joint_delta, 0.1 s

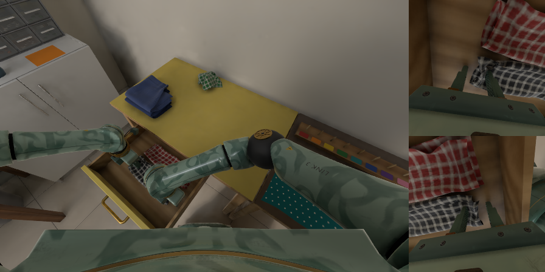R joints 65 -13 -113 80 83 -86 167, 277 122 674, 0 0 -100, -60 -80 -1, 41. L joints 73 54 -108 97 82 -64 35, 415 307 674, 0 0 -100, -60 -80 0, 40. Torso joints 283. Base. Head 0 58. Camera 157 0 1304, 53 0 -85, 0 -100 0

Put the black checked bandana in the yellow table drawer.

R507504502516506492510499 L507506502509506491501500 B500500500
